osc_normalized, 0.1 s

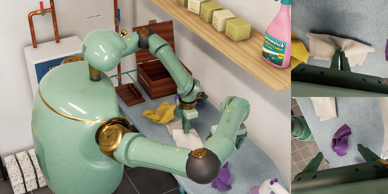R 450 -290 1019, 1 20 -98, 100 -9 -1, 110. L 446 -38 921, -1 -1 -100, -9 -100 1, 6. Base. Camera -233 -1173 2016, 33 75 -58, 91 -41 -1

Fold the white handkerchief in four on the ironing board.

[0.000, 0.000, 0.000, 0.000, 0.000, 0.000, -1.00, 0.001, 0.000, -0.020, 0.000, 0.000, 0.000, 0.92, 0.000, 0.000, 0.000]
